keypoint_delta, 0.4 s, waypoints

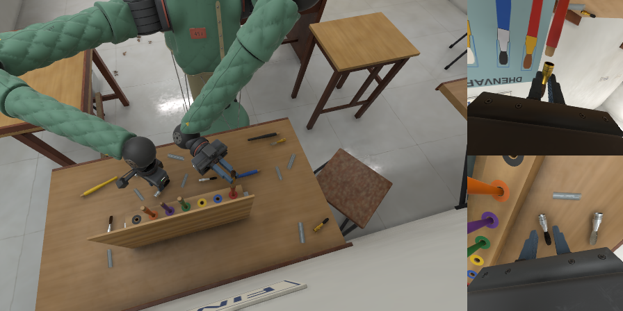R -278 751 263, -7 99 -12, -86 0 52, 30. L -7 617 242, 72 -1 -70, 69 4 72, 13. Base. Camera 807, 0 89 45, 100 0 0

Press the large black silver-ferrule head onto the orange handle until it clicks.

R500500500 L499506493488494488505497506 B500500500
